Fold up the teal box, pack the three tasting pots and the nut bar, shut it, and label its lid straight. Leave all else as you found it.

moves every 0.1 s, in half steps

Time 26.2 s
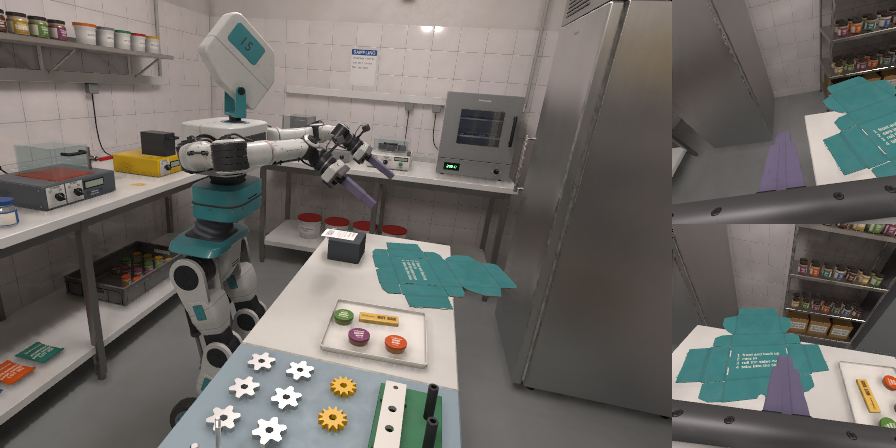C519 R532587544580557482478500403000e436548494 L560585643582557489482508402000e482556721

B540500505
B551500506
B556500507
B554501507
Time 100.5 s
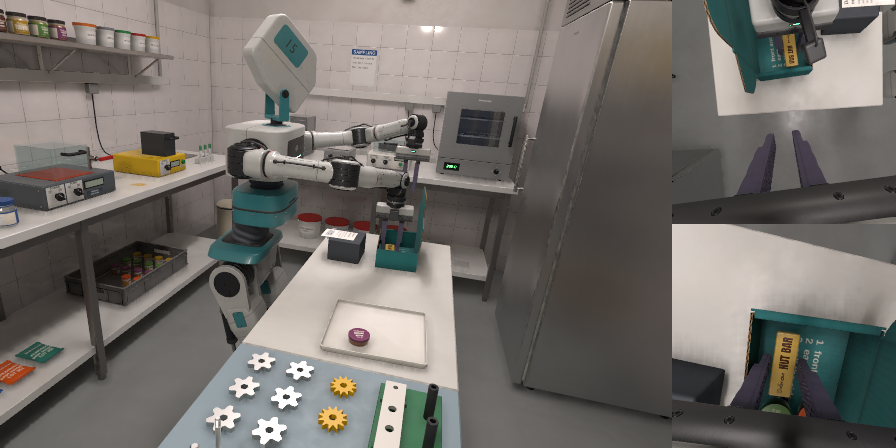C519 R556643588500600500598500482042e506563533 L575598635498600491401499517027e527555693

R499398494502502500500e497440488
R492392469503514495500
R485418436506526492500
R479454406510534489500
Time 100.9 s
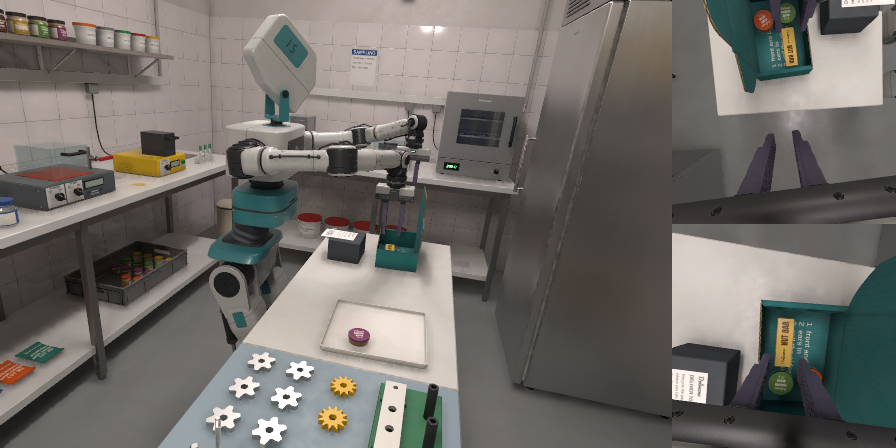C519 R554622581504600502596497472042e503551523 L575599635498600491401499517027e527555693

R473488387510536489524
R471504381510538489500
R471506381509538487500
R471506381507536488500
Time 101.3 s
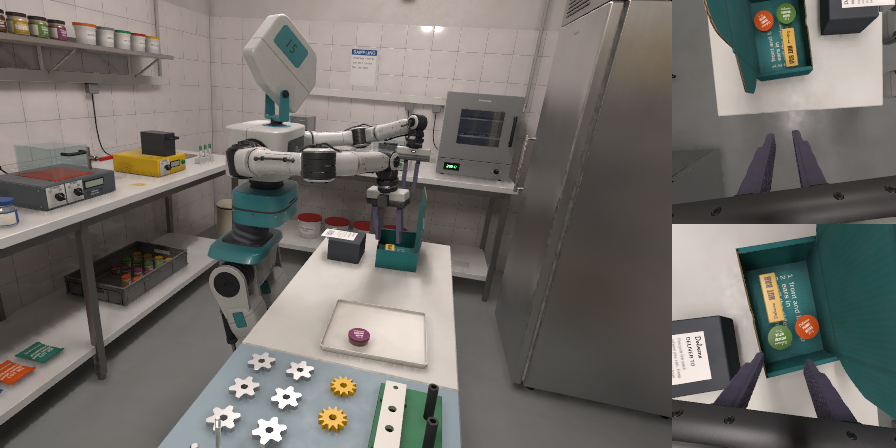C519 R548621556515599507584491446066e486551496 L575598635498600491401499517027e527555693

R471506379508536490500
R471506379510538489500e395514422
R471506381509538487500e389512434
R471504379507536488500
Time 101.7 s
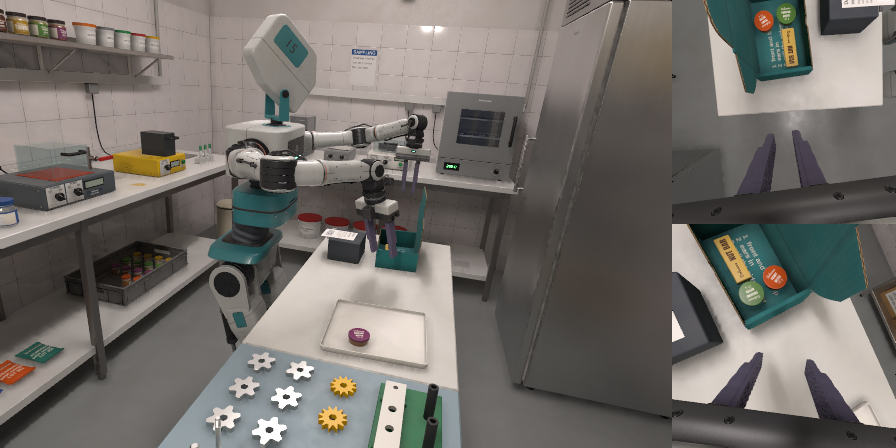C519 R541622530527596508564488424066e463554479 L575599635498600491401499517027e527555693

R471504379507536488500
R473504379509536487500
R470504378509536487500
R470506378507538488500
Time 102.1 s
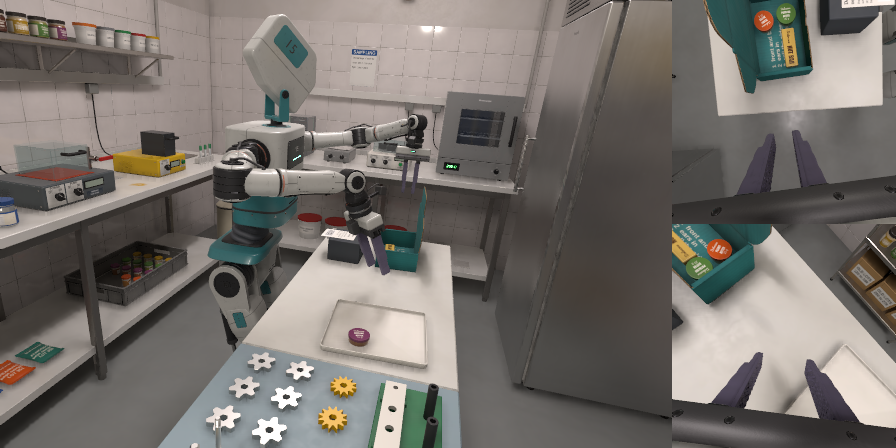C519 R534623503538592506540489409066e438559473 L575598635498600491401499517027e527555693

R471506379507538488500
R473504379509536487500
R472504377509536487500
R470504378507538488500
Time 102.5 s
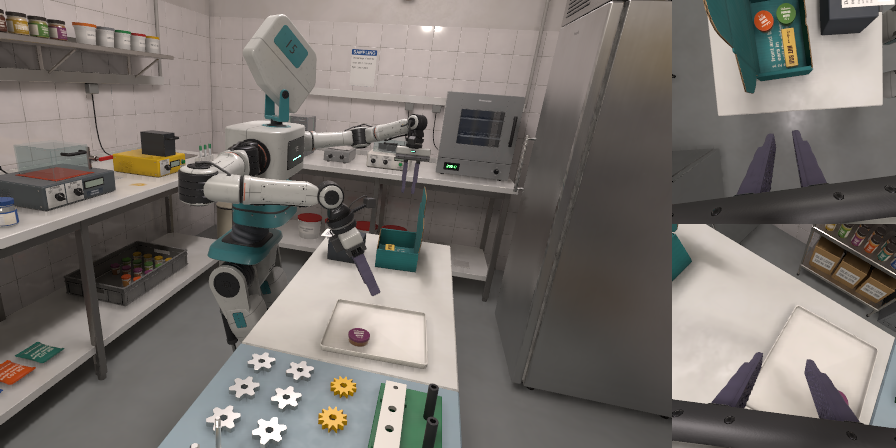C519 R528624480547588501515493401066e420562473 L575598635498600491401499517027e527555693

R469504380507538488500
R473510387507534488500
R476520401508530490500
R485526436505518495500
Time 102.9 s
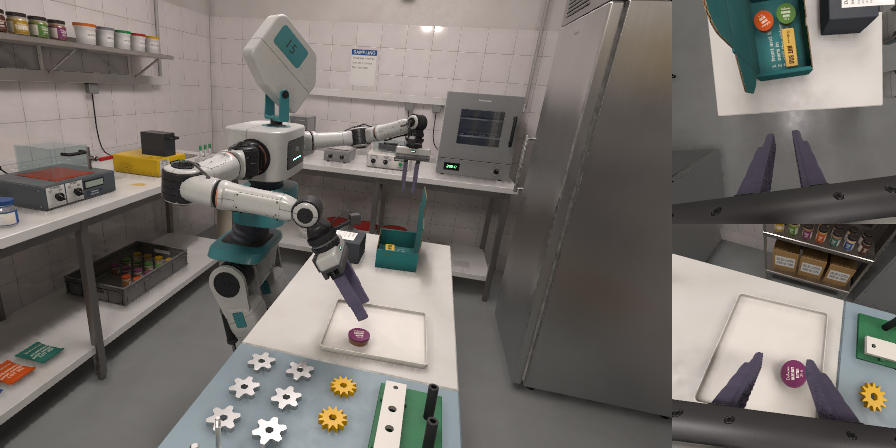C519 R520627453554584492486500401066e411562475 L575598635498600491401499517027e527555693

R493528471500506498500e496508501 Le500500502
R499518494
hold
hold
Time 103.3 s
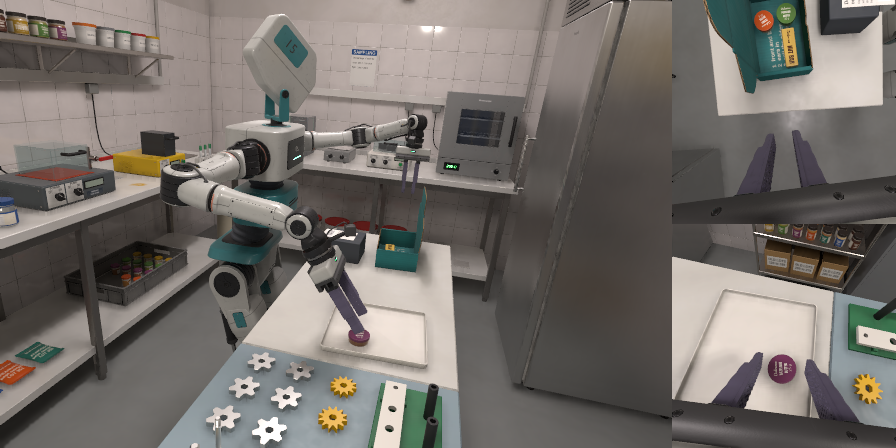C519 R519631449555583491483500401066e411563475 L575598635498600491401499517027e527555693

R500500500
R500504500
R500524500
R500542498
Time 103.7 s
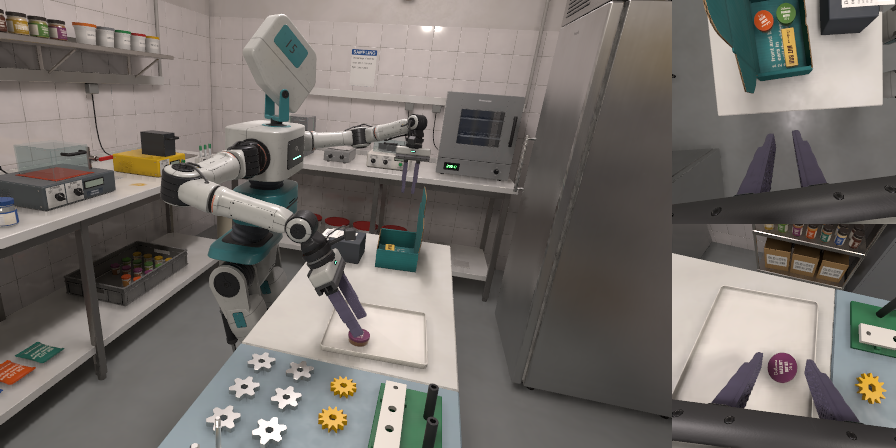C519 R519634449555583490483500401066e411563475 L575598635498600491401499517027e527555693

R500544498
R500536500500500500484
R500524500
R500512500
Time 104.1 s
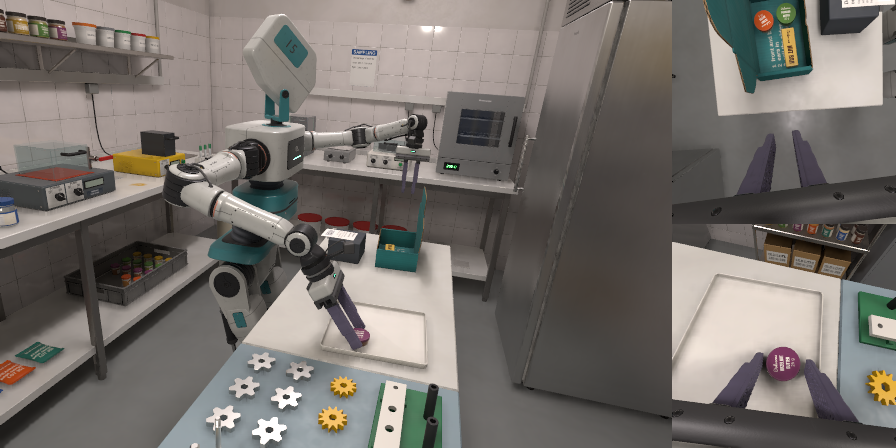C519 R519641449555583490483500401053e413563474 L575598635498600491401499517027e527555693

hold
R500500500500502500497
hold
R500500500500500500490
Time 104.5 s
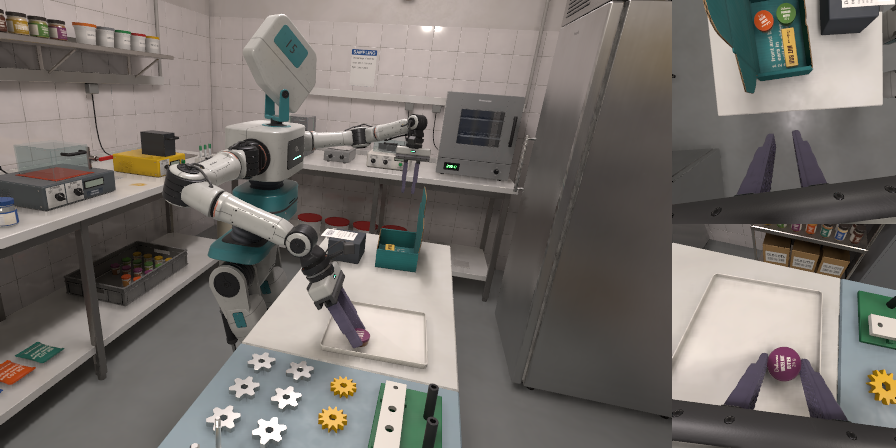C519 R519641449555583490482500402049e413563474 L575598635498600491401499517027e527555693

R500500500500498500490
hold
hold
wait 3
R501446504
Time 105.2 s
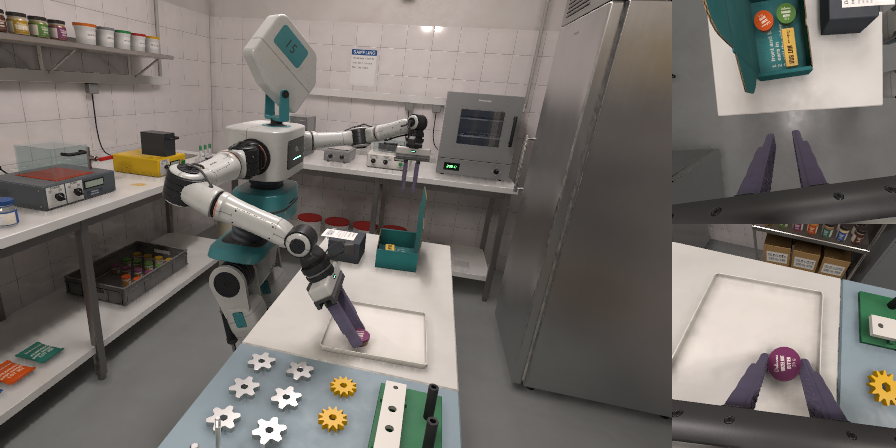C519 R519641449555583490483500401049e413563474 L575598635498600491401499517027e527555693

R502398516
R504402552
R509436590
R513468612
